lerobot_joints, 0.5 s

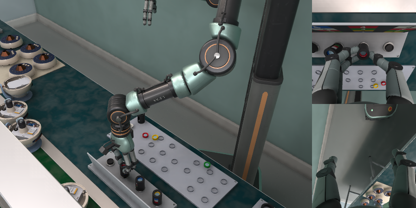R joints 6 0 109 0 -115 -90, 432 -237 266, 0 0 -100, 0 100 0, 126, tips 0 -75 146, 12 74 147, -12 74 147. L joints -5 35 65 40 -65 130, 337 515 58, 0 0 -100, 82 -57 0, 21, tips 0 19 145, 12 -19 146, -12 -18 146. Torso joints 931. Base. Camera 61 1229 893, 18 -77 -61, -97 -23 1
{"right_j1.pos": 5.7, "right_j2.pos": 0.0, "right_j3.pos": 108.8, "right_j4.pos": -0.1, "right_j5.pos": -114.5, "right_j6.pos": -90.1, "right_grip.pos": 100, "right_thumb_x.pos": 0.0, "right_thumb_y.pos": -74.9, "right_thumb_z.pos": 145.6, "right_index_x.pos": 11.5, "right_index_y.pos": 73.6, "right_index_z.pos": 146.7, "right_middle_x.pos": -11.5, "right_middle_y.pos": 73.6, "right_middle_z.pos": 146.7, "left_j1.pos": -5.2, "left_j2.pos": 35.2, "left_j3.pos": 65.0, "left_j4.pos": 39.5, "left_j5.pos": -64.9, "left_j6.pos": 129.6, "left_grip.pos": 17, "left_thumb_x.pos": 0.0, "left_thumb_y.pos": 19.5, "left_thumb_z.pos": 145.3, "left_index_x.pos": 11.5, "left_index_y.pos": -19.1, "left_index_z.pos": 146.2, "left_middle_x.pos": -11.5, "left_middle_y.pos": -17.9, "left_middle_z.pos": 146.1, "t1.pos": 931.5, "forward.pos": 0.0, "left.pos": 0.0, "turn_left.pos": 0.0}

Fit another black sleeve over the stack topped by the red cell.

{"right_j1.pos": 5.7, "right_j2.pos": 0.0, "right_j3.pos": 108.9, "right_j4.pos": 0.0, "right_j5.pos": -114.5, "right_j6.pos": -90.0, "right_grip.pos": 100, "right_thumb_x.pos": 0.0, "right_thumb_y.pos": -74.9, "right_thumb_z.pos": 145.6, "right_index_x.pos": 11.5, "right_index_y.pos": 73.6, "right_index_z.pos": 146.8, "right_middle_x.pos": -11.5, "right_middle_y.pos": 73.6, "right_middle_z.pos": 146.8, "left_j1.pos": -5.8, "left_j2.pos": 35.2, "left_j3.pos": 65.7, "left_j4.pos": 39.2, "left_j5.pos": -64.8, "left_j6.pos": 64.2, "left_grip.pos": 5, "left_thumb_x.pos": 0.0, "left_thumb_y.pos": 9.5, "left_thumb_z.pos": 141.1, "left_index_x.pos": 11.5, "left_index_y.pos": -9.7, "left_index_z.pos": 143.4, "left_middle_x.pos": -11.5, "left_middle_y.pos": -9.3, "left_middle_z.pos": 143.5, "t1.pos": 931.4, "forward.pos": 0.0, "left.pos": 0.0, "turn_left.pos": 0.0}
